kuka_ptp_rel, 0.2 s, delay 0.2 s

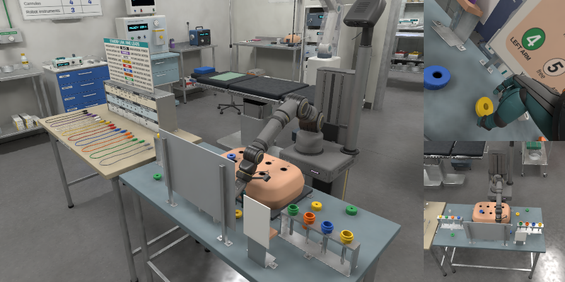R joints -13 50 -10 70 5 23 6, 670 77 39, 1 0 -100, 100 0 1, 37, tips 12 5 105, 13 73 105, 5 37 63. Torso joints 471. Base. Camera 1370 760 757, -60 -69 -40, -74 67 -4

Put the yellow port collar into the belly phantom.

PTP_REL {A1 -0.04, A2 0.46, A3 0.04, A4 0.32, A5 0.02, A6 -0.78, A7 0.07}
GRIP(27.9)
SET_thumb({thumb_x 0.0, thumb_y 2.0, thumb_z 0.0})
SET_index({index_x 0.0, index_y -3.0, index_z 0.0})
